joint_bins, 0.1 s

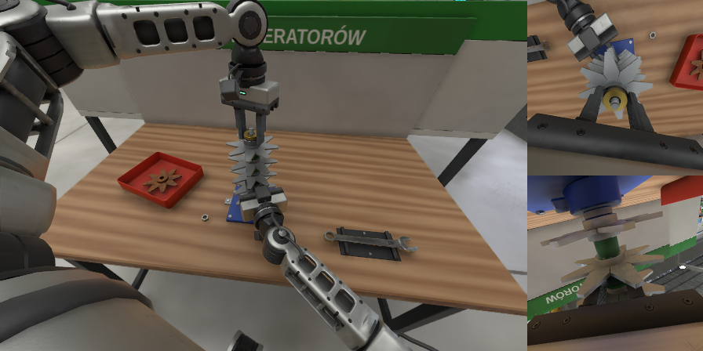R joints 28 -7 -69 77 -58 -26 82, 456 242 117, 73 68 0, -68 73 0, 26. L joints 113 50 -103 98 104 -92 44, 454 241 255, 1 0 -100, 5 100 0, 38. Torso joints 380. Base. Head 27 43. Camera 114 37 498, 65 33 -68, 45 -89 0

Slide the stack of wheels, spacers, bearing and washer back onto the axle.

128 128 128 128 128 128 128 130 128 128 128 128 128 128 128 118 128 128 128 128 128 128
